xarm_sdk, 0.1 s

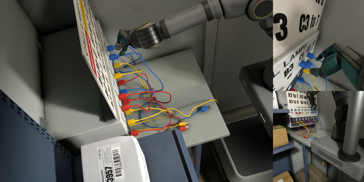R 609 -198 1125, 47 -7 -88, -1 -100 8, 15, tips 12 20 104, 13 59 105, 6 37 61. Base. Camera 573 487 1883, 2 -55 -84, -96 22 -17
arm.set_servo_cartesian([608.8, -198.4, 1125.1, 174.9, -28.2, 2.0])
arm.set_gripper_position(161)
arm.move_thumb(12.1, 20.0, 104.2)
arm.move_index(12.7, 58.7, 105.3)
arm.move_middle(5.6, 37.0, 61.0)
base.move(0.0, 0.0, 0.0)

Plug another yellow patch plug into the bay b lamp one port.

arm.set_servo_cartesian([578.2, -191.8, 1138.1, 176.1, -20.1, 10.5])
arm.set_gripper_position(155)
arm.move_thumb(11.8, 20.0, 104.4)
arm.move_index(12.6, 58.3, 104.5)
arm.move_middle(5.6, 37.1, 61.9)
base.move(0.1, 0.0, 0.0)
